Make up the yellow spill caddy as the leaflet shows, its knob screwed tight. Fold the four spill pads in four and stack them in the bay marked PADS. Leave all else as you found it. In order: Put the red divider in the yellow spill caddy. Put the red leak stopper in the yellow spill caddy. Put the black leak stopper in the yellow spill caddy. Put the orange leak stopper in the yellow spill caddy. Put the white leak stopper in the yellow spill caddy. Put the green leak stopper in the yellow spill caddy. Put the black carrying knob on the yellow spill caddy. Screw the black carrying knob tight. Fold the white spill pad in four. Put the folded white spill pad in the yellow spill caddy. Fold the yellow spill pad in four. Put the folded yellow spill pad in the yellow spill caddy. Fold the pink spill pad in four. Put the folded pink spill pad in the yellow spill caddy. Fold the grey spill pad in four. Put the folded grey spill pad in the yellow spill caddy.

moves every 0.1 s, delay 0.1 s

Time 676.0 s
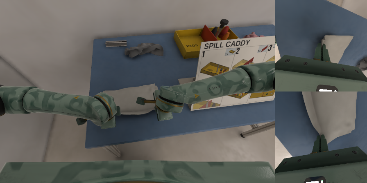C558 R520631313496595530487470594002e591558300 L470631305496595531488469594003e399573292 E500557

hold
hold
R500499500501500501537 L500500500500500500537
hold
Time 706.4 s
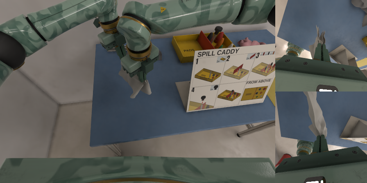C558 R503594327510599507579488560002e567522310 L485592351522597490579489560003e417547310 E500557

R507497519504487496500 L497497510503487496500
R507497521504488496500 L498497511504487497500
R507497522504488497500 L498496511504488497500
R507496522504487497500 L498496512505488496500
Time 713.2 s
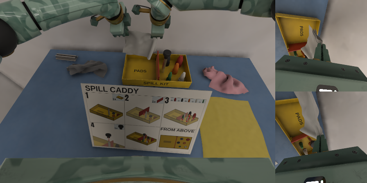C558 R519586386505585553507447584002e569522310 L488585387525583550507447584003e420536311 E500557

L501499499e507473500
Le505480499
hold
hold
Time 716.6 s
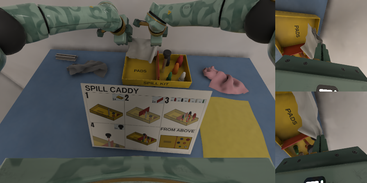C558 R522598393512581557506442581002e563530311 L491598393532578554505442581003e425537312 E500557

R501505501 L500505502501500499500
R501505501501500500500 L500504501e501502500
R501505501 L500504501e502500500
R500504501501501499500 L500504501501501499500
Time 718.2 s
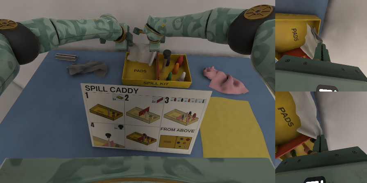C558 R523607396515578560506438579002e558538312 L492607397535575556506439579003e428544312 E500557

R501504503 L500504503
R501503503 L500503503501500500500
R501503504501500499500 L500503504
R500503504 L500503504502500500500
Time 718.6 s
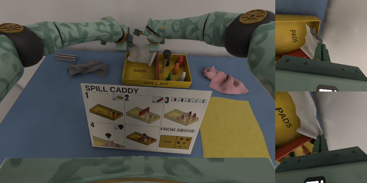C558 R523609398515578561506437578002e557540312 L492609398535574557506437578003e430546312 E500557

R501503503502501500500 L500504503
R500503503 L499503504
R501503504501500500500 L500502504501500500500
R501503505 L500502504
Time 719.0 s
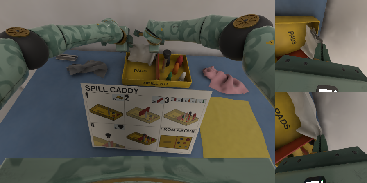C558 R523611400515576563506436576002e556542312 L492611400535573558506436577003e432549312 E500557

R501502505502500499500 L500503504502499500500
R501503504 L499503504
R500502503501500500500 L499502503501500500500
hold
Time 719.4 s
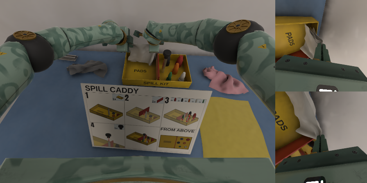C558 R523612402515575564506435575002e553545311 L492612402535572560506435576003e434551311 E500557

L500499501
L500499500
hold
hold
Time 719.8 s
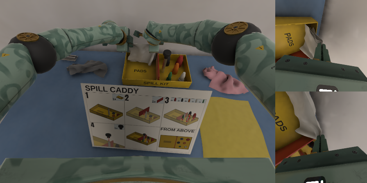C558 R523613402515575564506434575002e553545311 L492612403535572560506435575003e435551311 E500557

hold
hold
hold
hold
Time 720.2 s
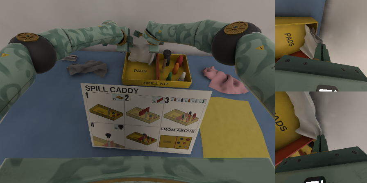C558 R523613402515575564506434575002e553545311 L492612403535572560506435575003e435551311 E500557

hold
hold
hold
hold
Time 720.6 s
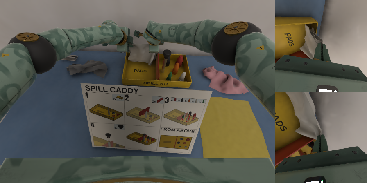C558 R523613402515575564506434575002e553545311 L492612403535572560506435575003e435551311 E500557

hold
hold
R501505497499500500500 L500504497499500500500
R500509494498500500500 L499508495498500500500
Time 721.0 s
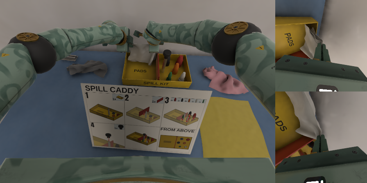C558 R523613402515575564506435575002e553545311 L492612403535572560506435575003e435551311 E500557

R500509493497500500500 L499509493497500500500
R500508491496500500500 L499508491496499500500
R500505489496500500500 L499505489496499500500
R500502486496500500500 L499501487496500500500
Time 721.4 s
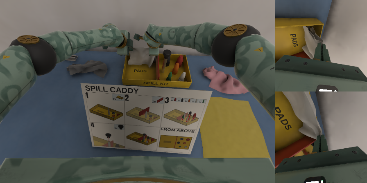C558 R523617399515578560506438579002e554546311 L492617399535575556506439579003e434553311 E500557

R500500484495500500500 L499500485495500500500
R499500483494500500500 L498500483495500500500
R499500482494500500500 L499500481494500501500e489489500
R499500480494500500500 L499499481494500501500e491489501
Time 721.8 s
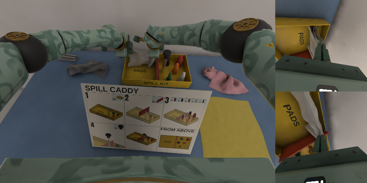C558 R522618392514583554506444583002e557544311 L491617393535579551506444583003e430551311 E500557

R500501480494500500500 L499500481494500500500e490493500
R499502481494500500500 L498502481494500500500e489496499
R499505482493500500500 L499505481494501500500e493498500
R499507483493500500500 L499508482493500500500
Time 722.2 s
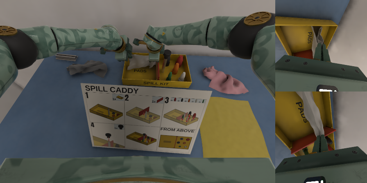C558 R522619384514587547506452587002e561541312 L490618385534583543506452587003e425547311 E500557

R499509483494501500500 L499509483493500501500
R499511483494500500500 L499510483494500501500
R499511483494500500500 L499511484494500500500
R499511485494500500500 L499512485494500500500
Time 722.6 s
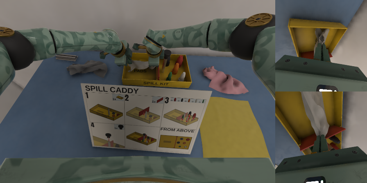C558 R521623377513591539507460592002e562541312 L490623377533587535507460592003e423548311 E500557

R500512486494500500500 L499511486495500500500
R500512486495500501500 L498512486495500500500
R499512487495500501500 L499512487494500500500
R500512488495500500500 L499512488494500501500
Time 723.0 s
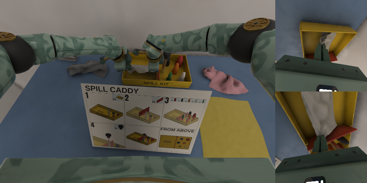C558 R521629371512594531507468594002e563544311 L489628371534590528507468594003e422550310 E500557

R500512489495500500500 L499512489495500501500
R500511490495500500500 L499511490496500500500
R500511492495500500500 L499511491496500500500
R499511492495500500500 L499510492495500501500
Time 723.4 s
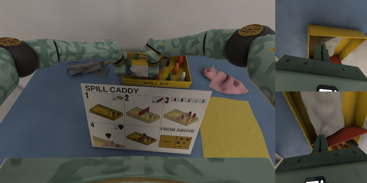C558 R521634367512596524507475597002e562547311 L489634367533592522507475597003e423553310 E500557

R500510493496500500500 L500510493496500501500
R500508495497500500500 L500509495497500500500
R500505497 L499505497498500500500
L499501498
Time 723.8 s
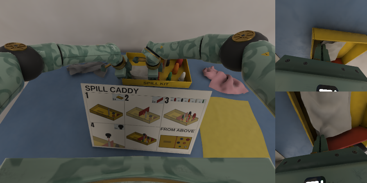C558 R520638364512597519507480598002e560550310 L489638365532593517507480598003e424556309 E500557

hold
hold
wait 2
R500501501500501500513 L500501501500500500512
R501503502 L500503502
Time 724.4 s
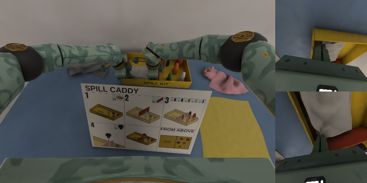C558 R520639364512598519507480598002e560550310 L489638365532593516507481598003e424556309 E500557

R501504502 L500504503
R500504502 L500504503
R499502502
hold
